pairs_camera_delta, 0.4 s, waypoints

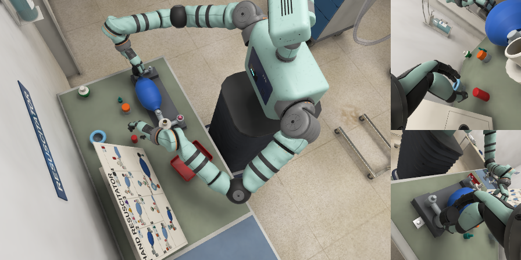R -254 -268 1244, -8 38 92, 67 70 -23, 39, tips 13 13 104, 20 65 105, 6 65 105. L -229 11 1123, -52 29 80, 71 66 22, 35, tips 13 -16 105, 20 -63 105, 5 -63 105. Base. Camera 1156, 8 -38 -92

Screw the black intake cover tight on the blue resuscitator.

R: position x=+0 y=+1 z=+0 rotation rx=-1.8 ry=+8.7 rz=+21.4 grip=-15 thumb thumb_x=+0 thumb_y=+13 thumb_z=-2 index index_x=-1 index_y=-5 index_z=-1 middle middle_x=+0 middle_y=-7 middle_z=-2 | L: position x=+0 y=+0 z=+0 thumb thumb_x=+0 thumb_y=+0 thumb_z=+0 index index_x=+0 index_y=+0 index_z=+0 middle middle_x=+0 middle_y=+0 middle_z=+0 | base forward=+0 left=+0 turn_left=+0.0
